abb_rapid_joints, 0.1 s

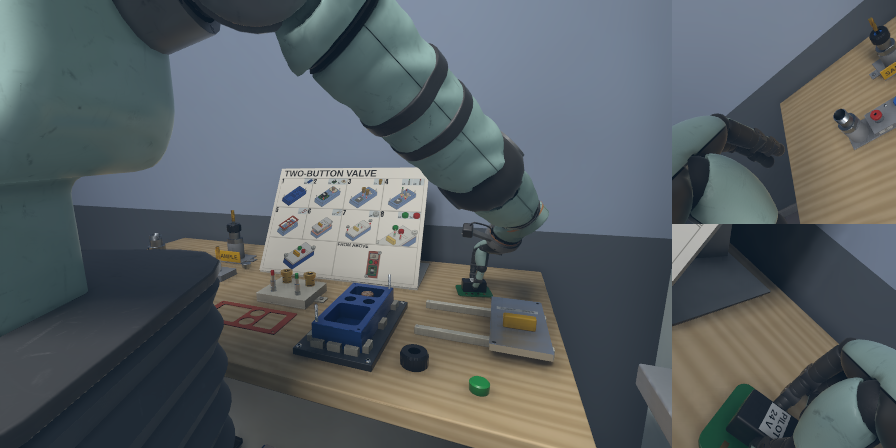R joints 28 45 -4 38 92 -55 -18, 508 -534 29, 2 23 -97, 100 -9 0, 12, tips 12 22 104, 13 55 105, 5 37 58. L joints 30 92 -22 122 93 -77 66, 429 361 328, 0 0 -100, -100 0 0, 81, tips 13 10 103, 18 -89 104, 3 -90 105. Torso joints 401. Base. Camera -255 -321 321, 97 11 -21, 10 -99 -3
T_ROB_R: MoveAbsJ [27.5,45.1,-4.0,37.5,91.5,-54.9,-17.9], vmax, fine, tool0;
T_ROB_R: g_MoveTo 11.6;
T_ROB_R: Set_thumb [12.4,21.9,104.1];
T_ROB_R: Set_index [13.0,55.1,105.1];
T_ROB_R: Set_middle [5.2,37.1,58.4];
T_ROB_L: MoveAbsJ [30.1,91.8,-22.1,121.5,92.9,-77.0,66.3], vmax, fine, tool0;
T_ROB_L: g_MoveTo 80.6;
T_ROB_L: Set_thumb [12.7,10.3,103.3];
T_ROB_L: Set_index [17.8,-89.0,104.3];
T_ROB_L: Set_middle [3.5,-89.5,105.3];
Set_torso [400.7];
Set_base [0.0,0.0,0.0];

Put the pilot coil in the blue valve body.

T_ROB_R: MoveAbsJ [25.7,48.1,-4.1,44.6,92.3,-59.4,-12.4], vmax, fine, tool0;
T_ROB_R: g_MoveTo 0.0;
T_ROB_R: Set_thumb [13.8,38.6,99.2];
T_ROB_R: Set_index [15.2,40.0,100.1];
T_ROB_R: Set_middle [5.2,37.1,55.4];
T_ROB_L: MoveAbsJ [30.0,91.9,-22.1,121.6,92.9,-76.9,66.3], vmax, fine, tool0;
Set_base [0.1,0.0,0.0];
